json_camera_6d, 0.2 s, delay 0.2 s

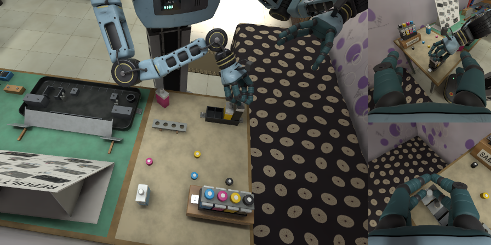R 209 -77 680, 50 81 30, -72 59 -37, 0, tips 19 -5 131, 19 9 131, -19 14 130, -19 -14 131. L 345 -217 593, -74 67 6, -61 -70 38, 112, tips 19 66 131, 19 -66 131, -19 -66 131, -19 66 131. Base. Camera 679, 3 -51 -86
{"right": {"position": [0.209, -0.077, 0.680], "rotation": [0.480, 0.032, -0.877, -0.720, 0.586, -0.372], "gripper": 0.000, "thumb": [0.019, -0.005, 0.131], "index": [0.019, 0.009, 0.131], "middle": [-0.019, 0.014, 0.130], "ring": [-0.019, -0.014, 0.131]}, "left": {"position": [0.345, -0.217, 0.593], "rotation": [-0.294, -0.245, -0.924, -0.608, -0.698, 0.379], "gripper": 0.112, "thumb": [0.019, 0.066, 0.131], "index": [0.019, -0.066, 0.131], "middle": [-0.019, -0.066, 0.131], "ring": [-0.019, 0.066, 0.131]}, "base": [0.000, 0.000, 0.000]}

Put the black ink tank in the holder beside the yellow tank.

{"right": {"position": [0.209, -0.073, 0.688], "rotation": [0.480, 0.033, -0.877, -0.720, 0.586, -0.372], "gripper": 0.000, "thumb": [0.019, -0.003, 0.130], "index": [0.019, 0.006, 0.130], "middle": [-0.019, 0.010, 0.129], "ring": [-0.019, -0.011, 0.130]}, "left": {"position": [0.345, -0.217, 0.593], "rotation": [-0.295, -0.246, -0.923, -0.608, -0.697, 0.380], "gripper": 0.112, "thumb": [0.019, 0.066, 0.131], "index": [0.019, -0.066, 0.131], "middle": [-0.019, -0.066, 0.131], "ring": [-0.019, 0.066, 0.131]}, "base": [0.000, 0.000, 0.000]}
